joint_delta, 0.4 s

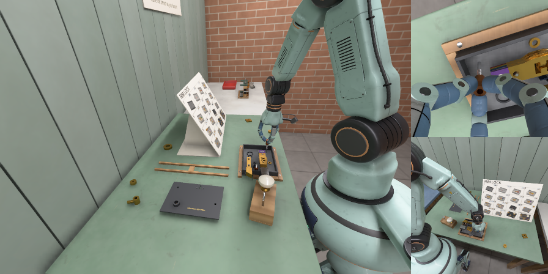R joints 57 12 135 17 28 -113, 175 -282 78, 3 -1 -100, 74 67 1, 8, tips 0 -11 146, 10 6 146, -12 7 146. Torso joints 274. Base. Camera 290 495 524, 20 -85 -49, -98 -20 -6

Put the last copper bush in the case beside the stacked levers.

R498526503517472482492t500507496i490496495m510494494 B500500500
